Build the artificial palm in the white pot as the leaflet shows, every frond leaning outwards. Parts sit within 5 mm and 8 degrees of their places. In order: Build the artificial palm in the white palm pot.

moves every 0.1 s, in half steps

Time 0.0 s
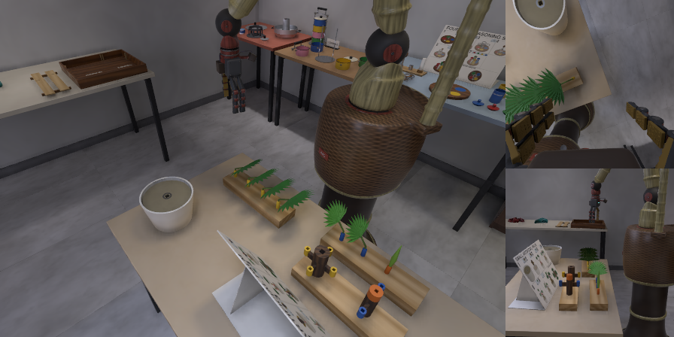C540 R483627496500600500461500592132e555481491

R502496500500500500460
R508498488500502500460
R517500473500508500460
R533506445500514500500
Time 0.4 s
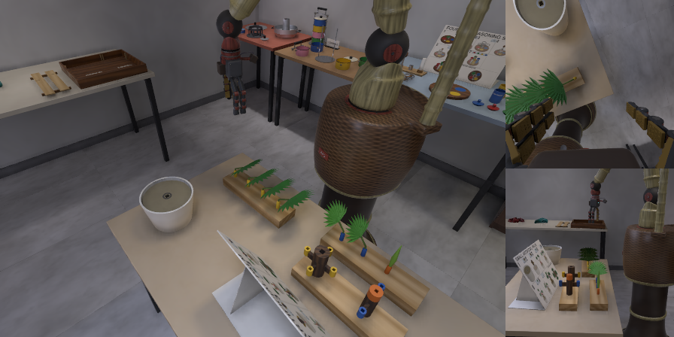C540 R485627493501600500464500593131e556481490

R545508421500522500500
R555512399500526500460
R560514390500530500460
R561516386498530500500
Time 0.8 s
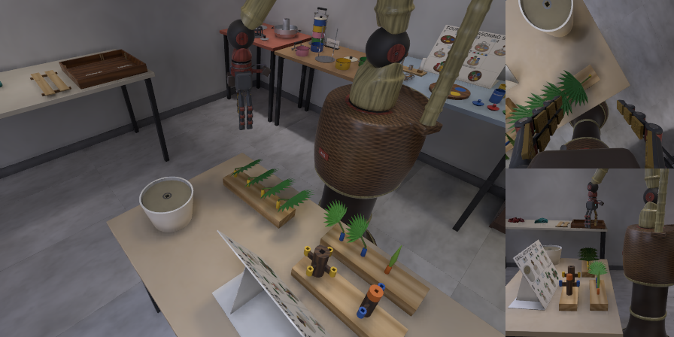C540 R495630473500600501482499598101e560479482

R563516385498532500500
R563516385498532500500
R563516385498532500500
R565518385496532499500
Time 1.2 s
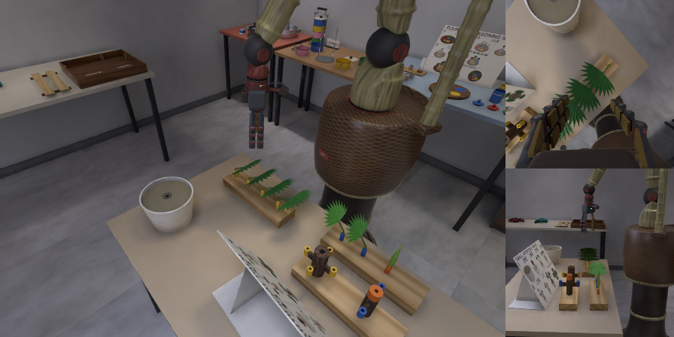C540 R507634450500600502504498600083e564479471

R563518385496532499500
R561518386496532499500
R561520388498530498500
R561520388498530498500
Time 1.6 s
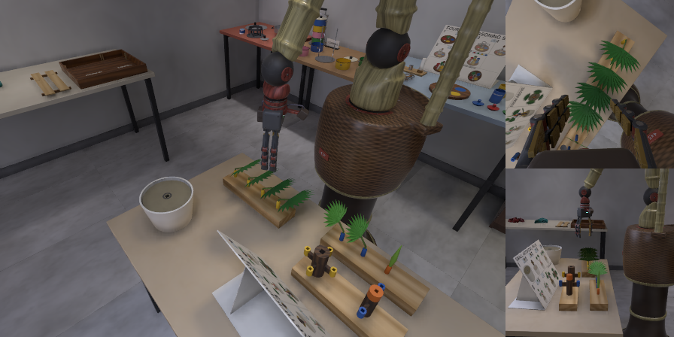C540 R518639426500600502526498597083e567481459

R561522388496532501500
R561522388496532501500
R563524387496532499500
R561522388498532498500
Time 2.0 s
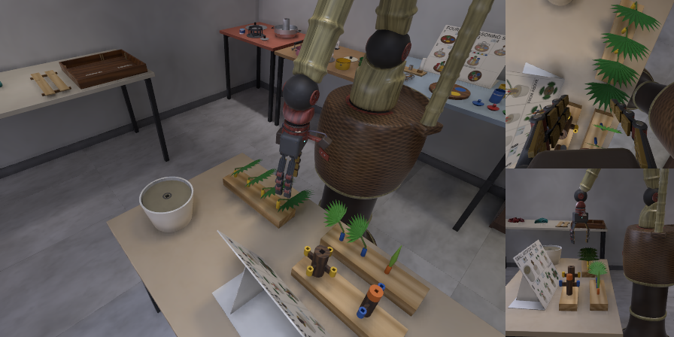C540 R529643406499600501544499590083e570485446

R559526388498532498500
R559528388498530498500
R559530388496530499500
R558534394496530499500
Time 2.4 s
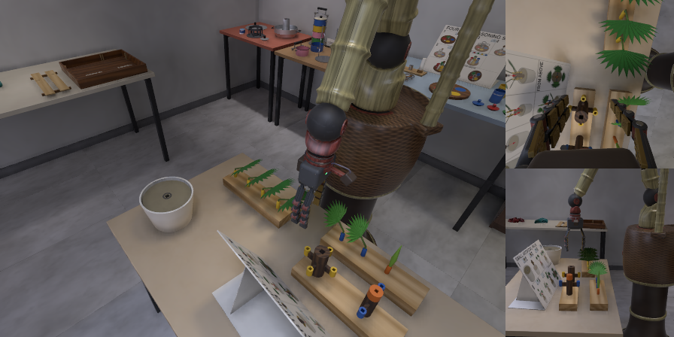C540 R541650381500600501564499577083e573492431

R554538403496528501500
R541538424498522500500
R527536448498514498500
R514524475496508499500
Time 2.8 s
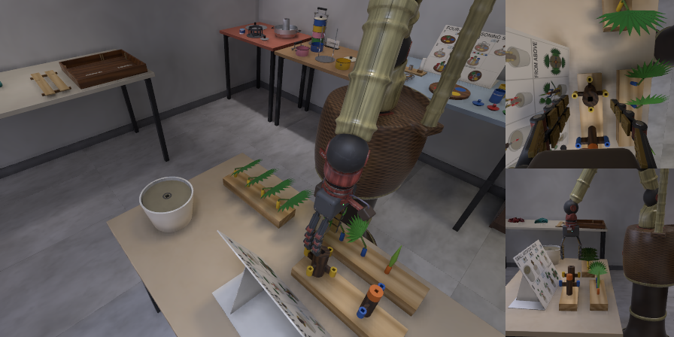C540 R549658366500600502574499567083e576500419

R505510493
R500498500
hold
hold
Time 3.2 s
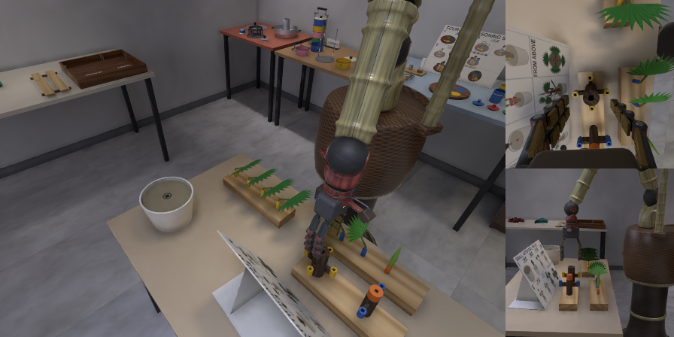C540 R549659366500600500575500567083e576501418

hold
hold
R501494504
hold
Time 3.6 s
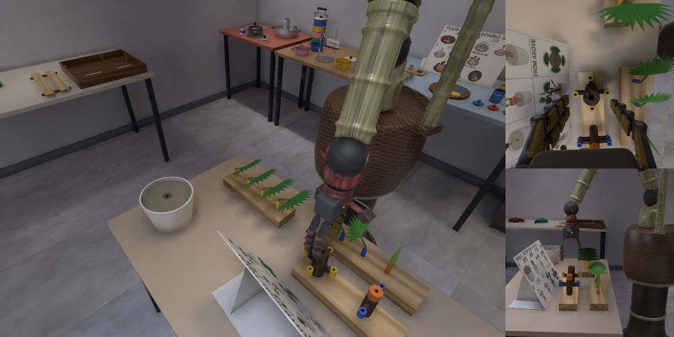C540 R549659366500600500575500567083e576501418

hold
R501496504
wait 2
R505514503500498500480
R507532505
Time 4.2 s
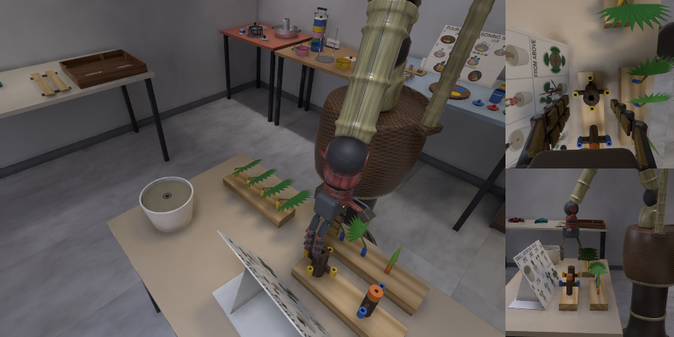C540 R549659366500600500574500567083e576502418

R507556507502498500500
R505562503500498500500
R503560504
R502546502
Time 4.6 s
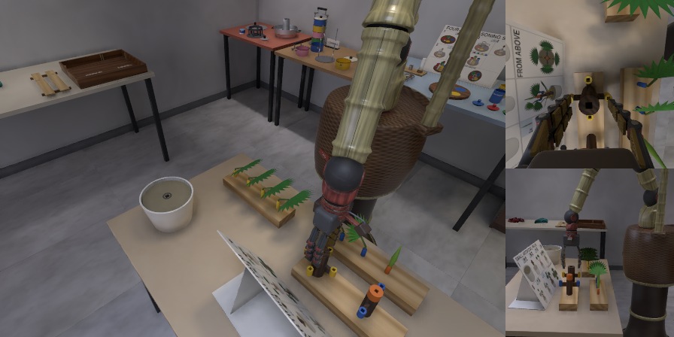C540 R550672366500600501573499568069e573510412

R500524502
hold
hold
R503496504500500500469
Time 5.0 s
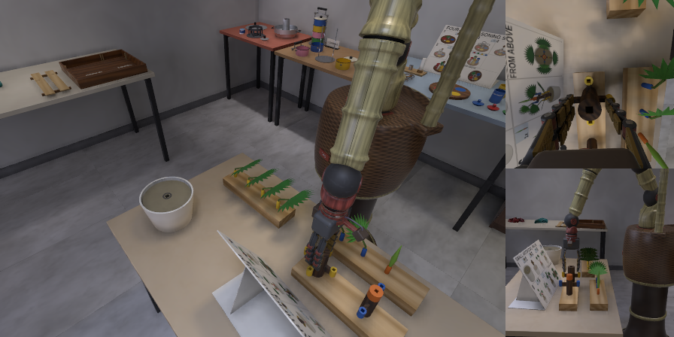C540 R550675366500600500573500568063e572513411

hold
R500496502
hold
hold
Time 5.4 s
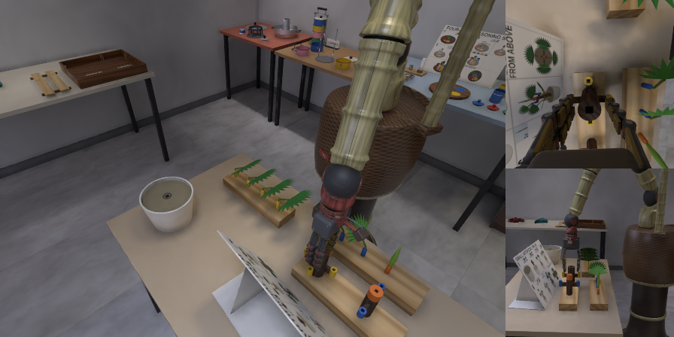C540 R550675366500600501573499568060e572513411

hold
hold
hold
hold
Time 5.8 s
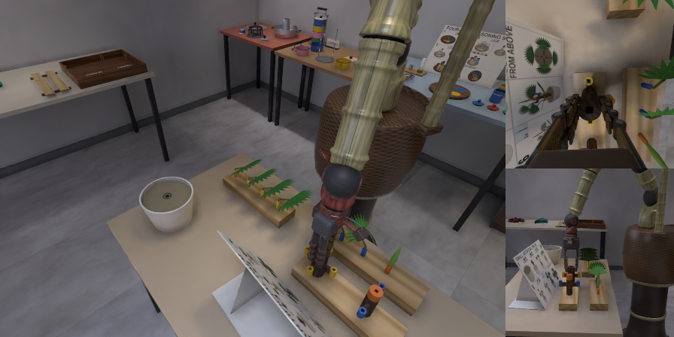C540 R550675366500600501573499568041e572513411

hold
hold
hold
R502478502
R501458504
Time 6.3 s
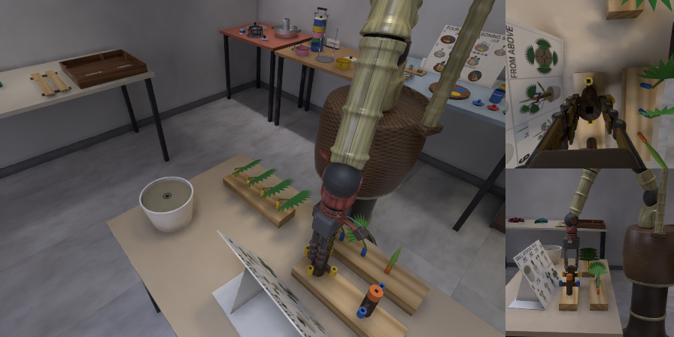C540 R550673366500600501573500568040e573512411

R493434507
R480424516
R450418529
R421422547500500500500
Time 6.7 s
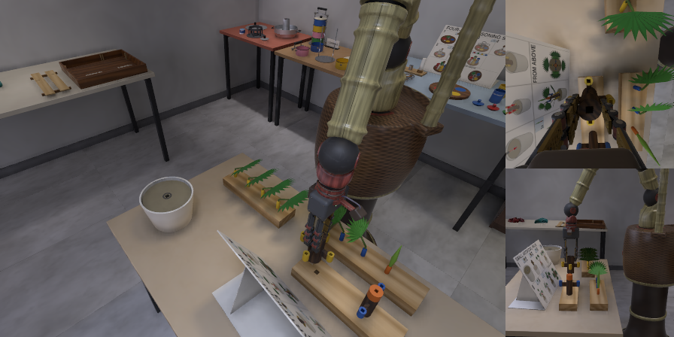C540 R546661369500600500573500568040e573502419

R399434561
R392446568
R388456569
R386462567
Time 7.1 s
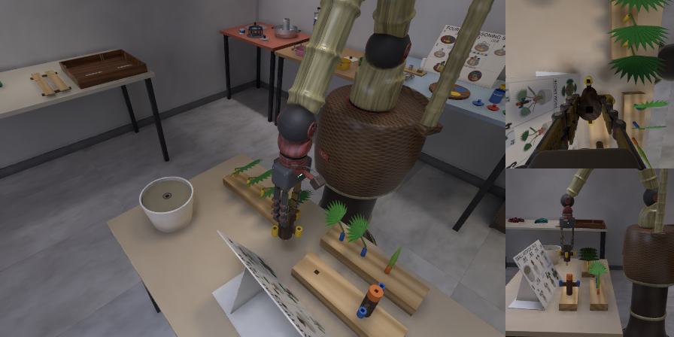C540 R522649383501600500573500568040e565496431

R384468569500498502500
R382472570
R383476572
R382478570
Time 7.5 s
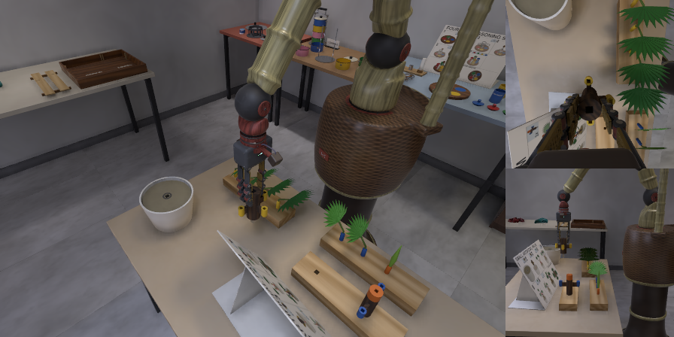C540 R499644397501600499573500569040e555495440

R383482572
R382484570502498502500
R380486570
R383490572
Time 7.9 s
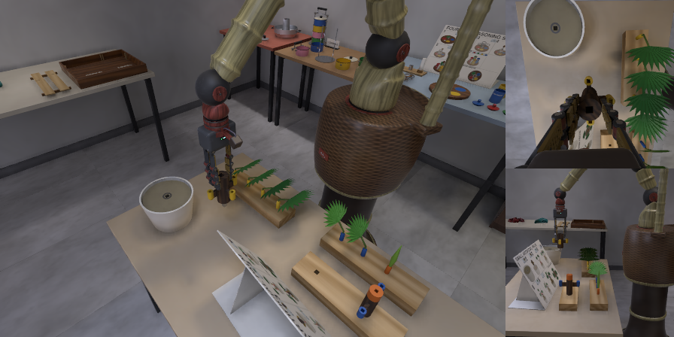C540 R479642409501600500572499569040e544499448

R381490572
R383492572
R381496572
R383500572
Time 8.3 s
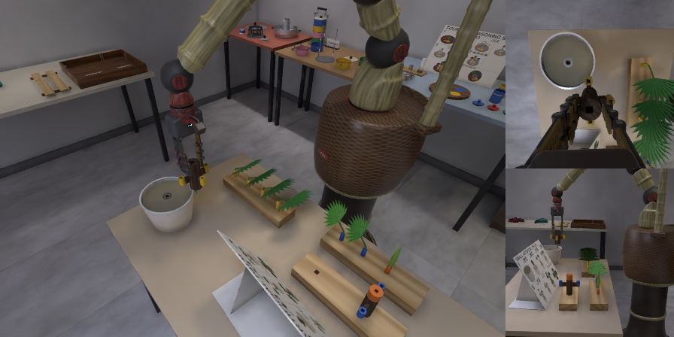C540 R452641425501600500572499569040e532506455

R388504569
R399508561
R423514546501498504500
R449516531
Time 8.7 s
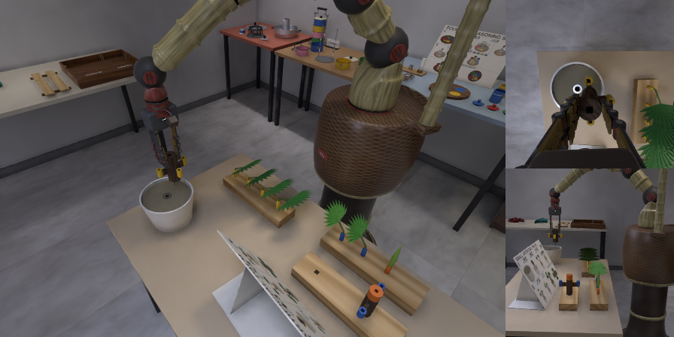C540 R433644437501600500572499570040e520516460

R478510516
hold
hold
hold
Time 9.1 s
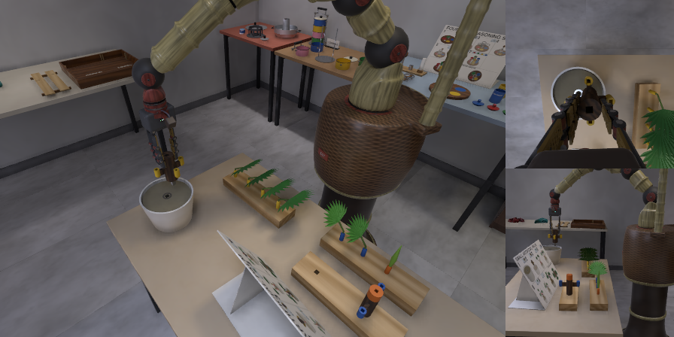C540 R432645438500600501572500570040e519518461

hold
hold
R493500481500504500500
R483506462500508500500
